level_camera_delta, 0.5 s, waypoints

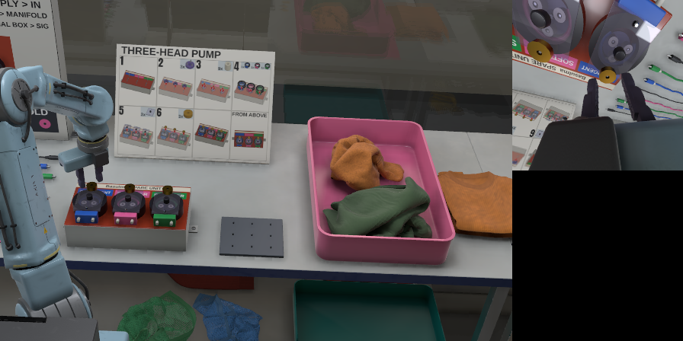R -313 1045 1305, 0 100 0, -81 0 -58, 32. Camera 1177, 3 61 79, 100 -5 0

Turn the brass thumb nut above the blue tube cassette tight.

R486500506500372500500
